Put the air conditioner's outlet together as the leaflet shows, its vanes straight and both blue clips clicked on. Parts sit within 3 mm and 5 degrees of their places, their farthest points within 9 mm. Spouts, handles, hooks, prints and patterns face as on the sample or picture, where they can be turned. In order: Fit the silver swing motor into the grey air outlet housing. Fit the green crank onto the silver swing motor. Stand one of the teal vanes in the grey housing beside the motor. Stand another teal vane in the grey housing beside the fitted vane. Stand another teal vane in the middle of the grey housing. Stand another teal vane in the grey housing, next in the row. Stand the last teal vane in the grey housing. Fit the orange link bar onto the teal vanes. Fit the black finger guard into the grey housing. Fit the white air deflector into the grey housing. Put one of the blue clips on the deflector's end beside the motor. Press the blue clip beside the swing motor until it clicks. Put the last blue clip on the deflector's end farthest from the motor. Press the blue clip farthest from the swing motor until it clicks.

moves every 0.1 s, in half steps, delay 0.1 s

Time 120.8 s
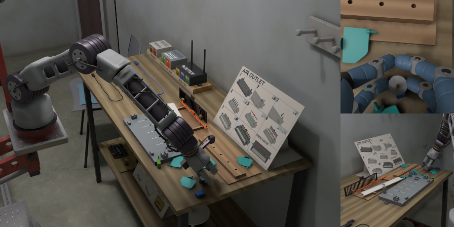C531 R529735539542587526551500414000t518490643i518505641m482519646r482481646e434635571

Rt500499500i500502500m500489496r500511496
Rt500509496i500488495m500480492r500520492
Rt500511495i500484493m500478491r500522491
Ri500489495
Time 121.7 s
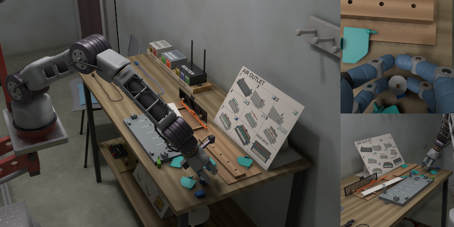C531 R529735539542587526551500414002t518489644i518507642m482519646r482481646e434635571

R500488500t500509497i500489496m500481493r500519493
R500480500t500512495i500484493m500478491r500522491
R500474500i500488495
R500476500t500503498i500494497
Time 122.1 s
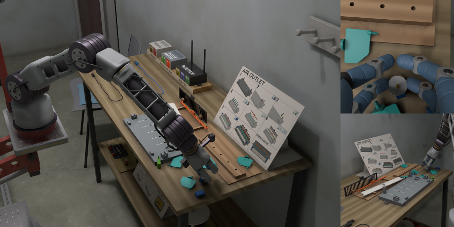C531 R529733539542587526552500414000t518491642i518505641m482519646r482482646e434634571

R500484500t500497502i500503502m500488496r500512496
Rt500490504i500512505m500497500r500502500
hold
Rt500496501i500506502m500493498r500507498
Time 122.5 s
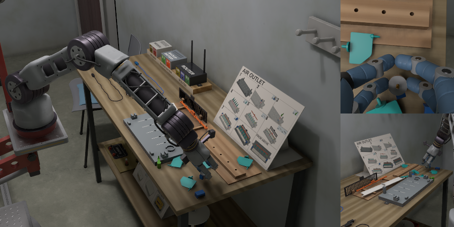C531 R529730539542587526551500414002t518489644i518507642m482519646r482481646e433633572

Rt500506497i500492496m500484494r500516494
Rt500512494i500484492m500477490r500522490
Rt500510496r500522491
Ri500492497m500479491r500521491
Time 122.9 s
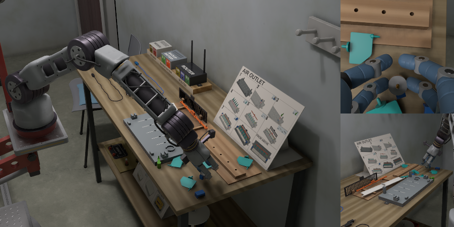C531 R529730539542587526552500414001t518489643i518506641m482519646r482482646e433633572

R496492505t500500501i500500501m500484494r500516494
R490484513499504502500t500493503i500510504m500494498r500506498
R478472536499510502500t500491503i500512504m500497499r500502499
R463468565499516502500t500495502i500507503m500493498r500507498
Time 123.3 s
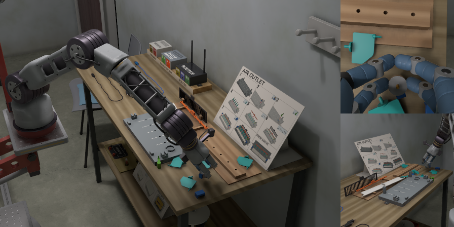C531 R528728540542587525551500414000t518490643i518505641m482519646r482481646e432631573

R447470588499520502500t500505498i500494497m500484494r500516494
R437480601499524502500t500511495i500485493m500478491r500522491
R433490608501524503500t500510496i500486494
R433498610500524504500t500505498i500492497
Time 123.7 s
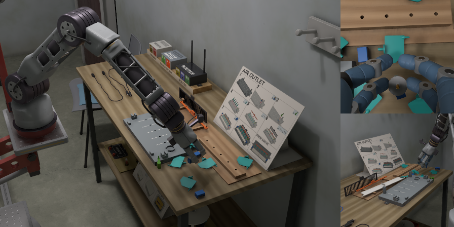C531 R518723555545588519539500408001t518490643i518506641m482519646r482482646e424614584

R436510603500522504500t500500501i500500501m500484494r500516494
R441520596499522502500t500493502i500510504m500494498r500506498
R455526574499518502500t500491503i500513504m500497499r500502499
R470526548499512502500t500495502i500507503m500493498r500507498
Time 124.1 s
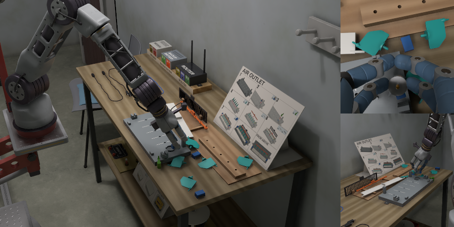C531 R505724576546588511523501403000t518490643i518505642m482519646r482481646e415603597

R486520522501506503500t500505498i500494497m500484494r500516494
Rt500511495i500485493m500478491r500522491
hold
Rt500505498i500492497
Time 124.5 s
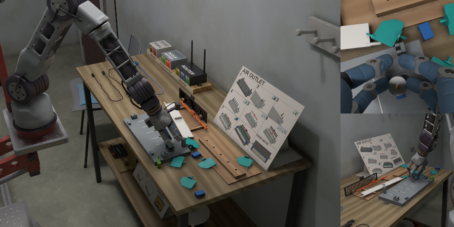C531 R501728582545589508517501401001t518490643i518507641m482519646r482482645e415601601

Rt500500501i500500501m500484494r500516494
Rt500493503i500509504m500494498r500506498
Rt500491504i500512505m500497500r500502500
Rt500495502i500507503m500493498r500507498
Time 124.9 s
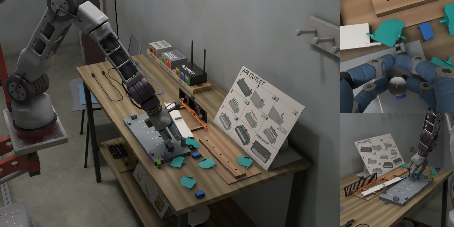C531 R501728582545589509517501401003t518488644i518507642m482519646r482481646e415601601

R501502498t500505498i500494497m500484494r500516494
R501504494500502500500t500511495i500485493m500478491r500522491
R502506490499504502500
R502508490497504501500i500493497m500479491
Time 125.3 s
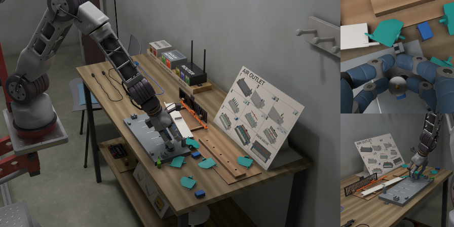C531 R501729581545589508516501401000t518491642i518504641m482518646r482482646e415602600

R503510493497504501500t500500501i500500501m500484494r500516494
R500514496t500493503i500509504m500494499r500506499
R501516498t500491503i500512505m500498500r500502500
R500518500t500495501i500507502m500493498r500507498
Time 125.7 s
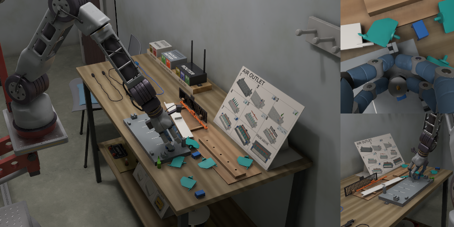C531 R501730580545589506514500401003t518488644i518507643m482519646r482481646e416602600

R499516502t500505498i500494497m500485495r500516494
R499516502t500511496i500485493m500480493r500523491
R498516504t500510496
R498516504i500493496
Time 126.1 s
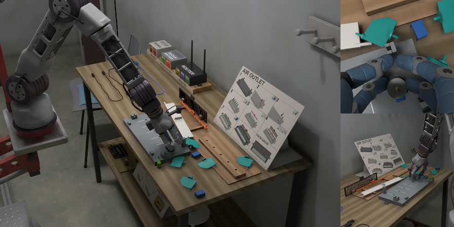C531 R502730580545589505514499401000t518489643i518504640m482517644r482480645e417603600

Ri500497499
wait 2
R498514504t500505498
R498510504
R498504504
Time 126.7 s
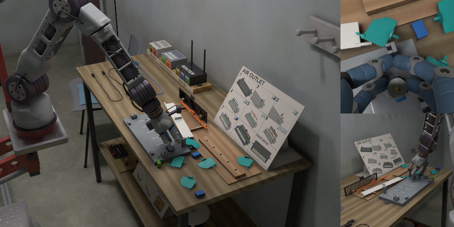C531 R502730580545589505514498401000t518490643i518502640m482517644r482481645e417603600

R499494502
R499490502t500504498m500480493
R500488500502500501500r500521492
R500492500t500503498i500498498m500481492r500520492
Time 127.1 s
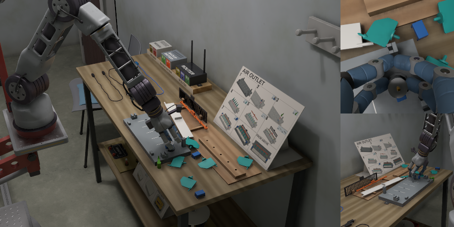C531 R501729580545589506514499401000t518491643i518503640m482518645r482481646e416602600

Ri500498499m500482493
R500498500t500502499i500499500r500519493
Rt500503499i500497499m500481493r500520492
Rt500501500i500501501m500485495r500516494
Rt500493502i500510504m500495499r500506498
R500500500501502498500t500492503i500513505m500498500r500503499
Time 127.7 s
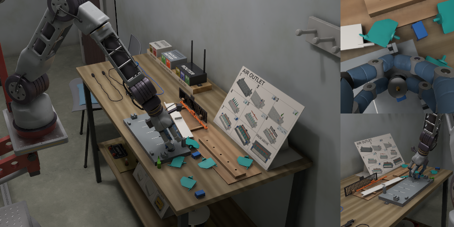C531 R501728580544589506514500401000t518491643i518503641m482518645r482481646e415602600

R500502500501502494500i500510503m500497499r500504499
R499502502500504489500t500503499i500497499m500488496r500513496
R498504499502506486500t500511495i500485493m500479491r500521491
R497506497501506487500t500511495i500484493m500478491r500522491
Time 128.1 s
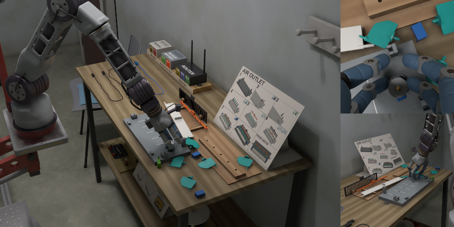C531 R502729580548588506513500401014t518484645i518514644m482519646r482481646e415602600

R497508497500504491500i500489495m500479491
R500510500t500502499i500496498m500480492r500520492
R500510500t500496502i500506503m500490497r500510497
R500510500t500491504i500513505m500498500r500503500
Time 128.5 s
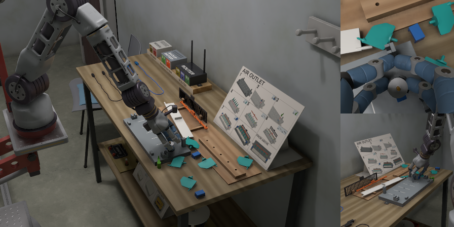C531 R501730580554584505510499400000t518491642i518504640m482518645r482481646e415602599

R500512500t500492503i500511504m500497500r500504499
Rt500501500i500499500m500489497r500513496
R499512502t500510496i500486494m500481493r500522491
R499512502t500511495i500485493m500481493r500523491
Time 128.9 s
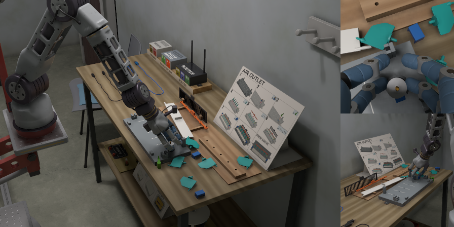C531 R501730579554584504510499400013t518484645i518513644m482517645r482480646e415602599

hold
Ri500497498
Rt500505498i500498499
R499506502
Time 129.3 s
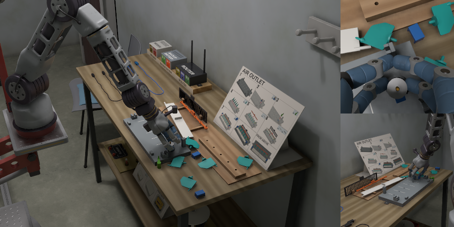C531 R501730579554584504510498401000t518490642i518502639m482517644r482481646e415602599

R499502502i500497499
R499494502t500504498
R499488502
R500484500
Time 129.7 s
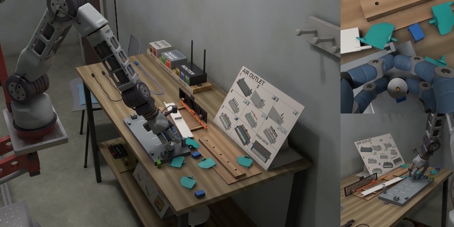C531 R501730580553584504510499400000t518491643i518503640m482517645r482481646e415602600

R500488500t500499500i500502501m500486495r500516494
Rt500493503i500511505m500496500r500505499
R500498500t500492503i500513505m500498500r500503499
Rt500497501i500506503m500493498r500509497
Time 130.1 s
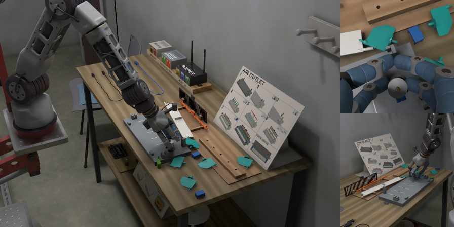C531 R501728580554584505510499400000t518489643i518505641m482518645r482481646e414601600

Rt500506497i500492496m500483493r500517493
Rt500511495i500485493m500478491r500522491
Ri500487494
R500502500500496500500t500504498i500494497
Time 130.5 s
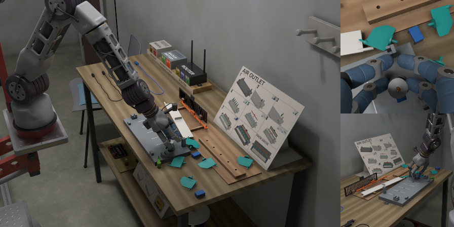C531 R501727580554584505510499400000t518490642i518505641m482518645r482481646e414601600

R499504497498494499500t500498501i500503502m500488496r500514495
R499508497497492501500t500491504i500512505m500498500r500503499
R500512500497494501500i500512505
R500514500t500498501i500503501m500491497r500510497
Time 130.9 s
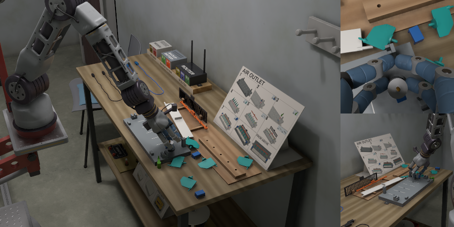C531 R501728579553584506513498401002t518489643i518507642m482518646r482481646e414601599

R500512500500498500500t500508497i500489496m500482493r500519493
R500510500t500512495i500484493m500478491r500522491
R501512498t500508496i500488494m500479491
Rt500504498i500494497r500521492
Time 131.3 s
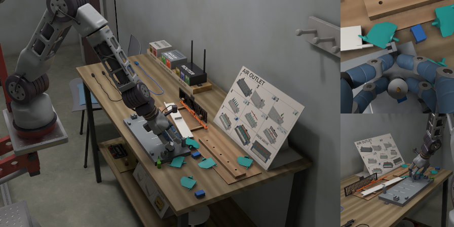C531 R501730580553584507515498401000t518491643i518505641m482518646r482481645e415602599

Rt500498501i500503501m500488496r500513496
Rt500491503i500513505m500498500r500503500
Rt500491503
Rt500498501i500503501m500491497r500510498
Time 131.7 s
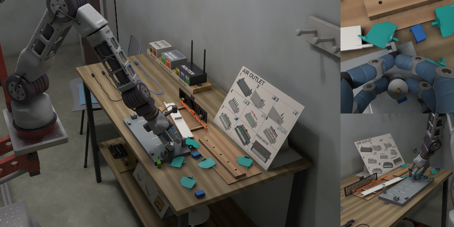C531 R501730579553584507515498401002t518489643i518507642m482518645r482481645e415602599

Rt500508497i500489495m500481493r500518495
R498508499t500512496i500484493m500478491r500521493
R498504499t500508496
R499498497t500504498i500494497
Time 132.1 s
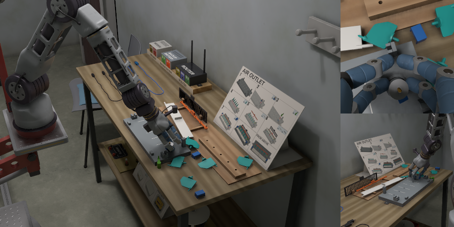C531 R501730579553584507515499401000t518491643i518505641m482518646r482482644e415602599

R499490497t500497501i500504502m500488496r500511497
R501484498t500491503i500513505m500498499r500502500
R500484500t500491503r500502500
R500490500t500499501i500502501m500490497r500510497
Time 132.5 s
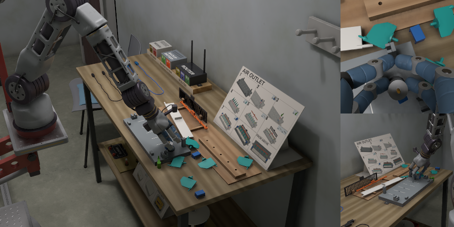C531 R501728579553585507515498401002t518489643i518507642m482518646r482482645e414601599

Rt500509497i500488495m500481493r500519493
Rt500512495i500484492m500479491r500521491
Rt500508496i500488494
Rt500503499i500495498m500481492r500519492
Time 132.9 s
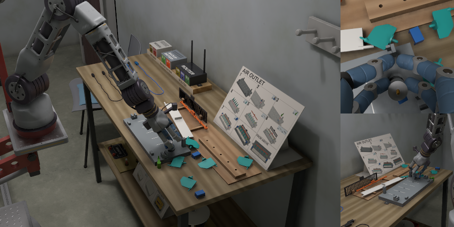C531 R501727579553585506515498401000t518491642i518505641m482517645r482483646e413601599

R499500502t500496502i500504503m500490497r500510497
R494502508498504504500t500490504i500512505m500499500r500501500
R487502514497508507500t500491503
R480502522497512512500t500499500i500502500m500491497r500509497
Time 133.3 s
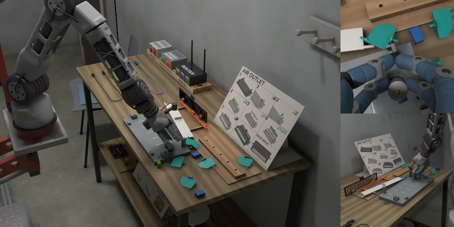C531 R501727580552585506514498401003t518488644i518507643m482518646r482482646e413601600

R474504526497514516500t500509496i500489495m500482493r500518493
R475506528497516518500t500512495i500484493m500479491r500521491
R475506526495516515500i500488494
R476508525496514514500t500506498i500492497m500489496r500511496
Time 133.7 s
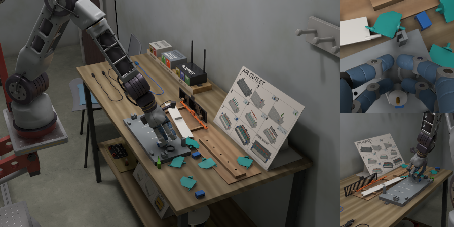C531 R496728584544590499506497400000t518491642i518505641m482507642r482493642e412599605

R484512517496510509500t500492504i500512506m500510505r500490505
R493516506i500513506m500511505r500489505
Rt500493504
Ri500506502m500505502r500495502
